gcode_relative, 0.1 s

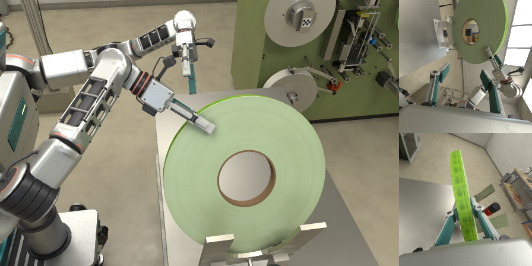R 690 -264 1442, 80 -29 -52, 0 -87 49, 30. L 686 24 1375, -5 -95 -30, -24 -28 93, 88. Camera 562 -918 2045, 12 71 -69, 99 -15 2

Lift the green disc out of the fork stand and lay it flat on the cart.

T1 G91 G1 X-0.2 Y17.8 Z-11.1 A-2.8 B0.0 C0.0 S19.8
T2 G91 G1 X4.2 Y-1.8 Z-3.1 A0.6 B0.2 C1.9 S87.9
